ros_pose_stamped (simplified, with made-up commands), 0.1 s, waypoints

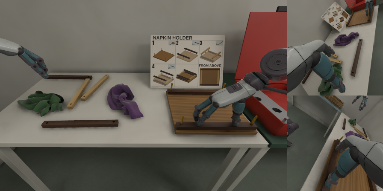R 635 -277 51, 1 1 -100, 6 100 1, 119, tips 21 -13 152, 29 126 155, 6 126 155. L 675 419 206, 0 -1 -100, -70 71 0, 119, tips 22 14 152, 30 -130 154, 6 -130 154. Base. Head 0 35. Camera 265 1 433, 82 0 -58, 0 -100 0
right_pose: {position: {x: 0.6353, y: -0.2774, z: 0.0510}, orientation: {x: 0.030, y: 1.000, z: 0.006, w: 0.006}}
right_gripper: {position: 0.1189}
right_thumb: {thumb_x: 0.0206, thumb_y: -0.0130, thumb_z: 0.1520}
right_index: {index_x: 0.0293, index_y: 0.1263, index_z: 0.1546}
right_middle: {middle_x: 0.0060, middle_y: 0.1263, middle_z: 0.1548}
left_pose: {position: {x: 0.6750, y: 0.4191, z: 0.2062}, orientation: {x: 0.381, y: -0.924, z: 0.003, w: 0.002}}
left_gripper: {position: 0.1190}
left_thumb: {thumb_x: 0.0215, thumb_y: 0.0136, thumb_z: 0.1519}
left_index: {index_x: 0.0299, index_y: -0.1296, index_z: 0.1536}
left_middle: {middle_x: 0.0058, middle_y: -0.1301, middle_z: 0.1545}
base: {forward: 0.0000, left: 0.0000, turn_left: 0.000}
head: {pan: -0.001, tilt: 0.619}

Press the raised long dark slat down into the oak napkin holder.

right_pose: {position: {x: 0.6360, y: -0.2791, z: 0.0270}, orientation: {x: 0.038, y: 0.999, z: -0.001, w: 0.002}}
right_gripper: {position: 0.1039}
right_thumb: {thumb_x: 0.0215, thumb_y: 0.0036, thumb_z: 0.1560}
right_index: {index_x: 0.0298, index_y: 0.1183, index_z: 0.1566}
right_middle: {middle_x: 0.0060, middle_y: 0.1218, middle_z: 0.1548}
left_pose: {position: {x: 0.6785, y: 0.4173, z: 0.2050}, orientation: {x: 0.383, y: -0.924, z: 0.001, w: 0.003}}
base: {forward: 0.0006, left: 0.0000, turn_left: 0.001}
head: {pan: 0.017, tilt: 0.620}
